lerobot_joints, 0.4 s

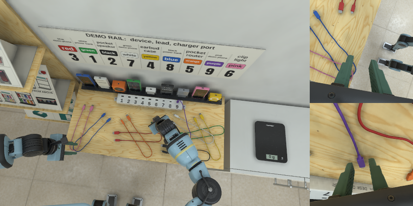R joints 94 40 -88 80 78 -54 1, 621 -207 23, 31 27 -91, -66 76 0, 28. L joints 138 52 -124 124 104 -48 -19, 417 159 157, 6 -40 -91, -99 -14 0, 30. Torso joints 446. Base. Camera 388 -232 1123, 30 4 -95, 12 -99 0
{"right_j1.pos": 93.9, "right_j2.pos": 39.7, "right_j3.pos": -87.8, "right_j4.pos": 80.4, "right_j5.pos": 77.6, "right_j6.pos": -54.1, "right_j7.pos": 0.9, "right_grip.pos": 26, "left_j1.pos": 137.8, "left_j2.pos": 51.7, "left_j3.pos": -123.9, "left_j4.pos": 124.0, "left_j5.pos": 104.4, "left_j6.pos": -47.6, "left_j7.pos": -19.4, "left_grip.pos": 28, "t1.pos": 446.5, "forward.pos": 0.0, "left.pos": 0.0, "turn_left.pos": 0.0}

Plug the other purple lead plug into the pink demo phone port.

{"right_j1.pos": 93.1, "right_j2.pos": 38.9, "right_j3.pos": -88.2, "right_j4.pos": 79.0, "right_j5.pos": 77.3, "right_j6.pos": -52.9, "right_j7.pos": 0.4, "right_grip.pos": 26, "left_j1.pos": 137.9, "left_j2.pos": 51.6, "left_j3.pos": -123.8, "left_j4.pos": 123.9, "left_j5.pos": 104.5, "left_j6.pos": -47.7, "left_j7.pos": -19.6, "left_grip.pos": 28, "t1.pos": 446.0, "forward.pos": 0.2, "left.pos": 0.0, "turn_left.pos": 0.0}
